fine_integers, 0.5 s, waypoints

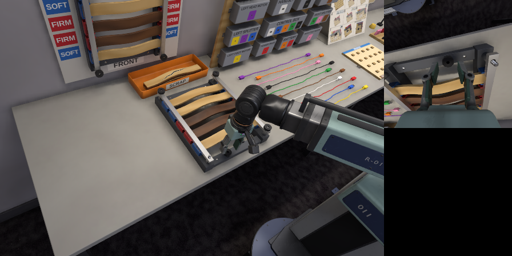R 264 -443 825, 0 0 -100, 99 -17 0, 43. Base. Camera 726 -148 1517, -43 -47 -77, -84 53 14
26406,-44337,82464,-24015,-20213,57,4290,0,0,0

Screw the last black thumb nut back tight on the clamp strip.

26408,-44337,79914,-24019,-20209,57,4291,-13,0,-3
